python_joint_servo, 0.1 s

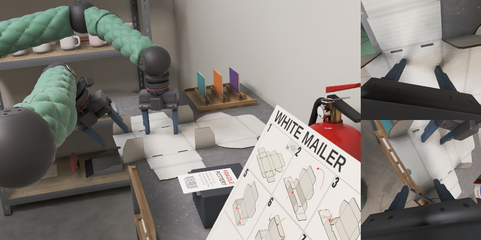R joints 95 48 -97 138 56 -80 15, 617 -97 861, 55 12 -83, 83 -21 52, 66. L joints 99 28 -103 101 -85 80 -38, 762 6 815, 0 0 -100, 94 -34 0, 74. Torso joints 496. Base. Camera 601 -1273 1331, 16 92 -36, 98 -19 -7
right.servo_j([1.663, 0.836, -1.686, 2.416, 0.976, -1.390, 0.261])
right.gripper.move(0.066)
left.servo_j([1.720, 0.485, -1.790, 1.757, -1.476, 1.397, -0.666])
left.gripper.move(0.074)
torso.move(0.496)
base.move(0.000, 0.000, 0.000)

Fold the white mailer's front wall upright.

right.servo_j([1.644, 0.851, -1.719, 2.420, 0.869, -1.321, 0.135])
left.servo_j([1.717, 0.485, -1.792, 1.756, -1.478, 1.395, -0.669])
